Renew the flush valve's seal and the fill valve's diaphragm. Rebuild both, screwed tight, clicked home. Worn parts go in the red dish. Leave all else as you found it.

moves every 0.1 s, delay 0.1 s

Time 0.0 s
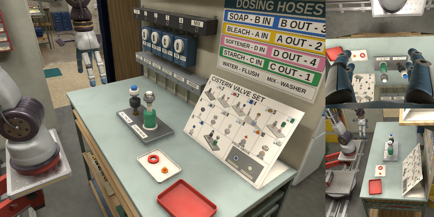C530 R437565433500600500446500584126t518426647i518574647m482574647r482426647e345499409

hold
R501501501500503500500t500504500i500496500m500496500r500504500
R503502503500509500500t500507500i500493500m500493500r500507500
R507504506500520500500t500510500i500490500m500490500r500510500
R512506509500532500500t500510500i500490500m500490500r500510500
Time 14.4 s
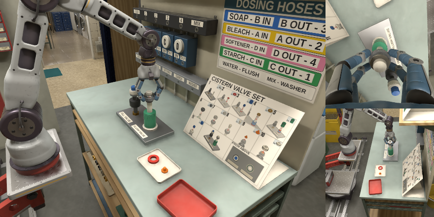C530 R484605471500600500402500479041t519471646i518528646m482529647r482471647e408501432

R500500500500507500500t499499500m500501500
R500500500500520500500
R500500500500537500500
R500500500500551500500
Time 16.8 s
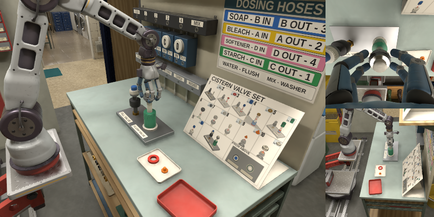C530 R484605471500600500549500413048t518468646i518532646m482532647r482468647e408501432

R500500500500564500500t500503500i500497500m500496500r500503500
R500500500500563500500t500505500i500496500m500495500r500505500
R500500500500557500500i500496500m500495500
R500500500500547500500t500505500i500496500m500495500r500505500
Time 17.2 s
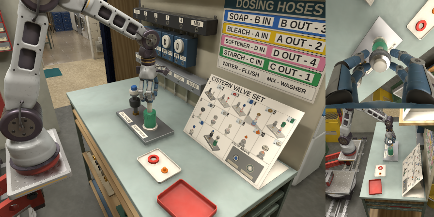C530 R484605471500600500463500407044t518470646i518531646m482530647r482470647e408501433

Rt500505500i500496500m500495500r500505500
R500500500500495500500i500496500m500499500r500505500
R500500500500468500500t500503499m500494498r500504499
R500500500500449500500t500507497i500488497m500487496r500512496
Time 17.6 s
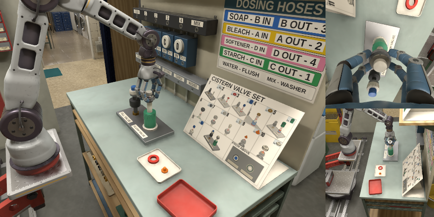C530 R484605471500600500433500426037t518474647i518528646m482527647r482474647e408501432

R500500500500440500500t500512496i500481494m500479493r500519493
R500500500500437500500t500513496i500480494m500479493r500520493
R500500500500437500500i500482494
R501500500500436500500
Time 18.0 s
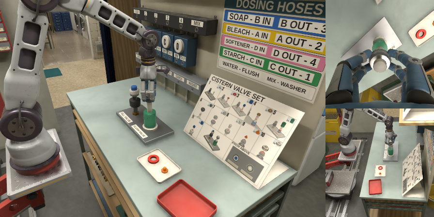C530 R484605471500600500503500400034t518475646i518525646m482525646r482476646e408501433

R501500500500436500500
R501500500500436500500
R501500500500437500500
R501500500500437500500
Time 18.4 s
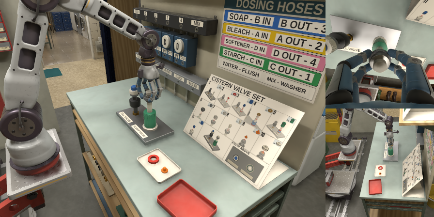C530 R484605471500600500579500439033t519475646i518525646m482525646r482476646e408501433

R501500500500436500500
R501500500500436500500
R501500500500436500500
R501500501500437500500
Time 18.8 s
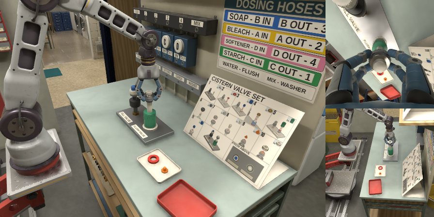C530 R484605471500600500597500522033t519475646i518525646m482525646r482476646e408501432

R501500501500437501500
R501500501500436501500
R500500500500436500500
R500500500500436500500
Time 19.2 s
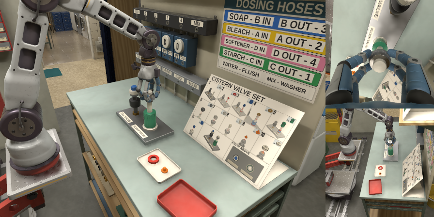C530 R484605471499600500545500589034t519475646i518525646m482525646r482476646e408501433

R500500500500437500500
R500500500500437500500
R500500500500437500500
R500500500500436500500
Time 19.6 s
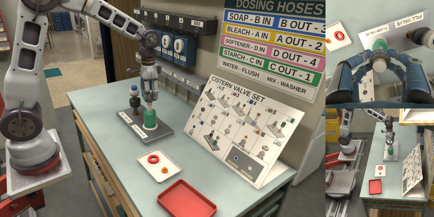C530 R484605471500600500460500592033t519475646i518525646m482525646r482476646e408501432

R500500500500436500500t500506499i500491498m500490498r500510498
R500500500500436500500t500501500i500499500m500499500r500501500
R500500500500442501500t500499500i500501500m500501500r500499500
R500500500500453501500
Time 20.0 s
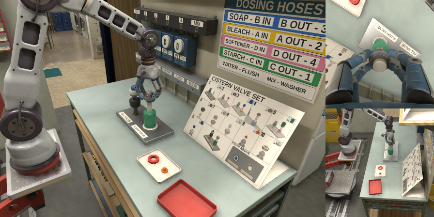C530 R484604471500600500404500527035t519475646i518526646m482525646r482475646e407501432

R500500500500469500500t500499500i500500499m500501500r500500499
R500500500500485500500t500499500i500501500r500499500
Rt500495500i500504500m500504500r500495500
Rt500494500i500505500m500505500r500494500
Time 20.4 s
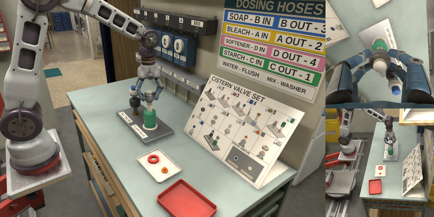C530 R484604471500600500402500480038t519473646i518528646m482527646r482473646e408501432

Ri500505500m500506500r500495500
R500500500500502500500t500498500i500502500m500503500r500498500
R500500500500514499500m500501500
R500500500500528499500
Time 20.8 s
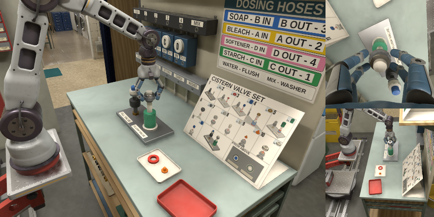C530 R484604471500600500402500480049t519468646i518532646m482533646r482468646e408501432

R500500500500545500500
R500500500500556500500
R500500500500562500500
R500500500500564500500
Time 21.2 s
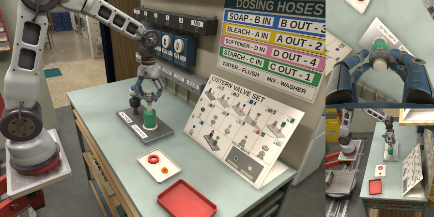C530 R484604471500600500406500535048t519468646i518532646m482533646r482468646e408501432

R501500500500564500500
R500500500500564500500
R500500500500564500500
R500500500500564500500
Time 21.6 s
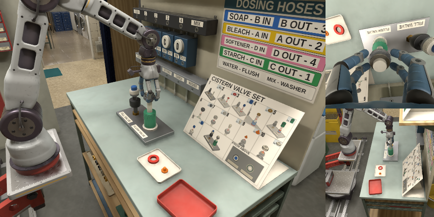C530 R484604471500600500467500595048t519468646i518532646m482533646r482468646e408501433

R500500500500564500500
R500500500500564500500
R500500500500564500500
R500500500500564499500
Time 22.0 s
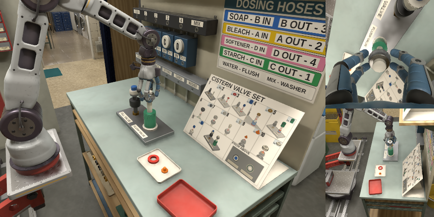C530 R484604471500600500553500585048t519468646i518532646m482533646r482468646e408501432

R500501500500564499500
R500500500500564500500
R500500500500564500500
R500500500500565500500t500501500m500498500r500501500
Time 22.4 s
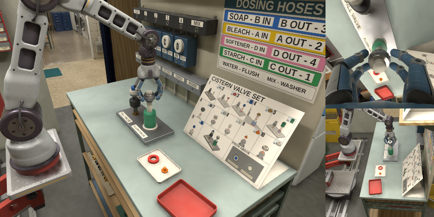C530 R484605471500600500599500512048t519468646i518532646m482533646r482468646e408501433

R500500500500564500500t500505500i500496500m500495500r500504500
R500500500500562500500
R500500500500553499500t500505500m500495500r500504500
R500500500500539499500t500505500i500496500m500495500r500504500
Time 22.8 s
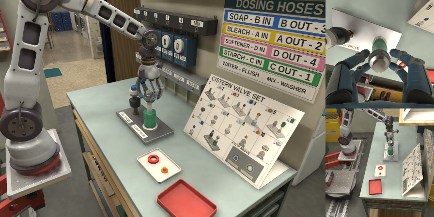C530 R484604471500600500572500431042t519471646i518530646m482529647r482470646e408501432

R500500500500510500500t500505500i500496500m500495500r500504500
R500500500500481500500t499500500i500496501m500500499r500499500
R500500500500456500500i500496501m500501500
R500500500500443500500t499504499i500497500m500495499r500505499
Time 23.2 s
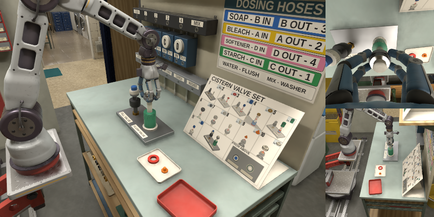C530 R484604471500600500557500418036t519474647i518526646m482527647r482472647e408501432

R500500500500437501500t500511497i500490497m500486497r500514497
R500500500500436501500t500516495i500483493m500479493r500521494
R500500500500436500500t500515495i500481493m500479493r500521494
R500500500500436500500
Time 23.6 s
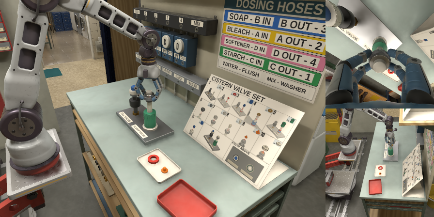C530 R484604471500600500599500486033t519475646i518525646m482525646r482474646e408501433

R500499500500436500500
R501500500500436500500
R501500500500436500500
R501499500500435500500
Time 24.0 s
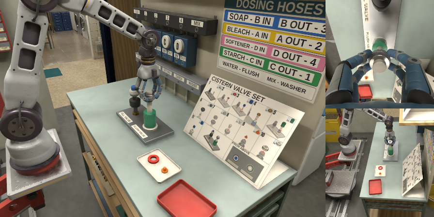C530 R484604471500600500573500568032t519476646i518524646m482525646r482474646e408501433

R501499500500435500500
R501499500500436500500
R501499500500436500500
R501499500500436500500
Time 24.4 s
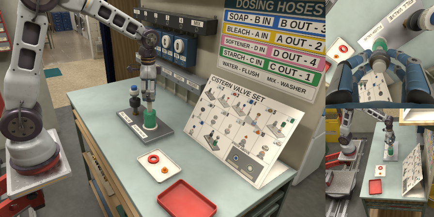C530 R484604471500600500493500600032t519476646i518524646m482525646r482474646e408501432

R501498500500436500500
R501498500500436500500
R501498500500436500500
R500499500500438500500
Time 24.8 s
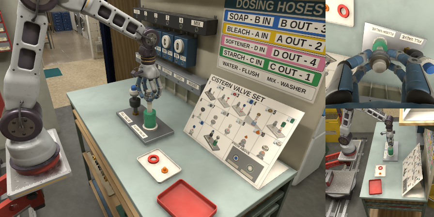C530 R484604471500600500418500557032t519476646i518524646m482525646r482474646e407501432

R500499500500447500500
R500499500500459500500
R500499500500477500500
hold
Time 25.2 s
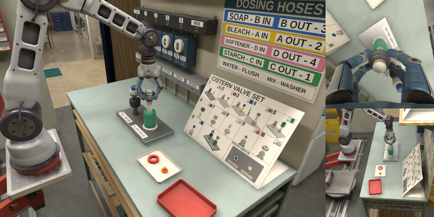C530 R484603471500600500401500487032t519476646i518524646m482525646r482474646e407501432

R500499500500499500500
hold
R500500500
R500498500500501500500
R500492500500503500500
